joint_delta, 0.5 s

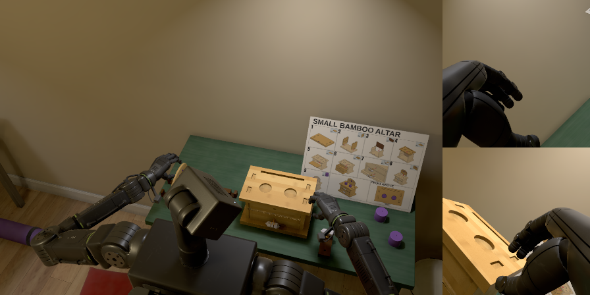R joints -13 65 6 128 78 -27 -3, 461 -235 205, 38 43 -82, 73 40 55, 30, tips 13 18 105, 17 60 105, 4 61 105, -10 61 103, -23 62 91. L joints -10 66 -4 126 10 -18 53, 510 271 205, 66 -24 -71, -67 24 -70, 43, tips 12 -11 104, 18 -67 105, 3 -67 105, -10 -67 102, -24 -69 92. Torso joints 716. Base. Camera -415 -268 1342, 66 25 -70, 30 -95 -6

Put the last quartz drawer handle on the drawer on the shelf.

R767474254386268190796501t500499500r500500499 L498500502501500500500501t500500500m500500500r500500500l500500500 B500500500
